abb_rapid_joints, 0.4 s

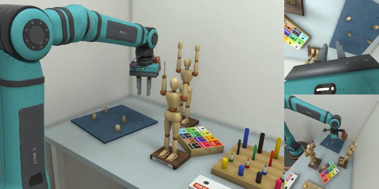R joints -9 0 103 0 77 -16, 645 93 179, 0 0 -100, -43 90 0, 27. Camera -200 -627 577, 71 61 -34, 66 -75 2
MoveAbsJ [-9.1,0.0,103.0,-0.2,77.1,-16.4], vmax, fine, tool0;
g_MoveTo 26.9;

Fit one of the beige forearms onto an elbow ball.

MoveAbsJ [-17.0,2.3,108.3,-0.1,69.5,0.9], vmax, fine, tool0;
